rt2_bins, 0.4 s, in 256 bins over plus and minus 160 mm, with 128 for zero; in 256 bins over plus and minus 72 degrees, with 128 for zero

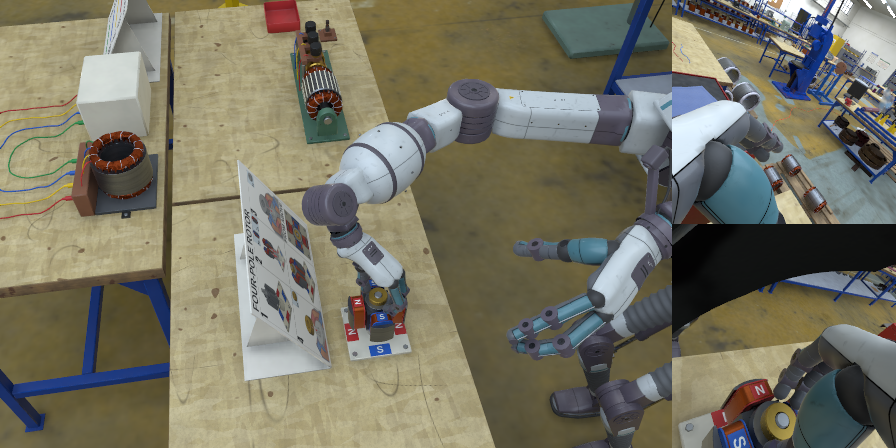R 799 30 153, 0 0 -100, -71 71 0, 45, tips 22 25 153, 34 90 154, 9 91 155. L 669 324 576, 81 -27 -52, -30 -95 3, 119, tips 21 14 152, 30 -130 154, 6 -130 154. Base. Camera 963 770 1267, -6 -65 -76, -100 10 0

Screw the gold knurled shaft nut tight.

0 128 128 128 128 128 139 158 128 128 128 128 128 128 128 128 128 128 128 128 128 128 128 0 128 128 128 128 128 128 128 128 128 128 128 128
